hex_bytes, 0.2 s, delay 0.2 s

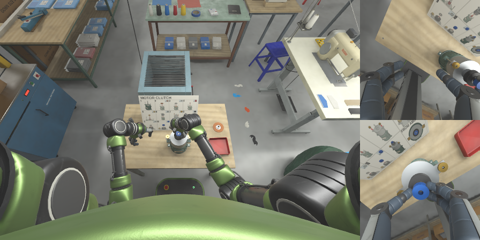R -9 834 334, 1 100 0, 87 -1 -49, 26, tips 0 -22 145, 12 20 146, -12 21 146. L -212 785 281, 0 100 0, 87 0 50, 66, tips 0 42 145, 12 -41 147, -12 -41 147. Base. Head 0 63. Camera 1824, 0 89 45, 100 0 0

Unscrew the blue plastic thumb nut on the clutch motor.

7FD7FE7F980E8092B0EE98008008008008008008007F47FF80080080080080080079D800800800800800800800800800800800800800800
